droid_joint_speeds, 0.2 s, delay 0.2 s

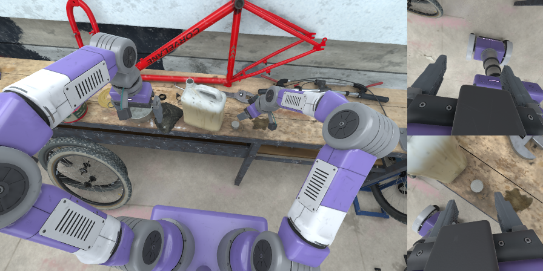R joints 7 42 8 96 -13 24 -38, 569 -119 164, 32 32 -89, 70 -72 0, 65. L joints -3 1 4 107 -21 75 12, 364 228 381, 0 0 -100, 0 -100 0, 94. Torso joints 328. Camera 35 7 890, 48 5 -87, 11 -99 0

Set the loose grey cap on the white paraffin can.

[0.04, 0.29, -0.04, -0.08, -0.04, -0.22, -0.03, 0.31, 0.00, -0.01, 0.00, 0.01, 0.00, 0.00, 0.00, 0.00, 0.000]
